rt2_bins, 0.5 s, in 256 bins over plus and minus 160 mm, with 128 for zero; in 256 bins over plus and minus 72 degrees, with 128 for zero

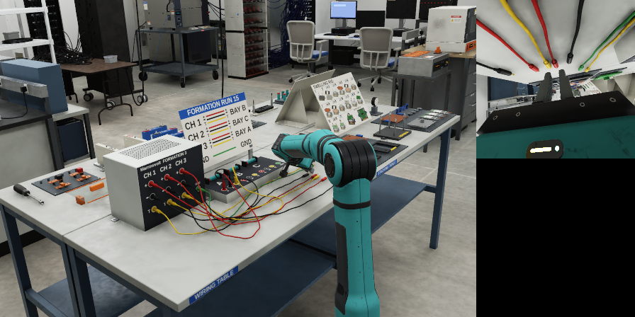R 505 -584 48, -10 -74 -67, 99 -13 0, 15. Camera -305 1071 795, 54 -77 -35, -83 -56 -5

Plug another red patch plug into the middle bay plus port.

0 124 94 111 128 128 129 221
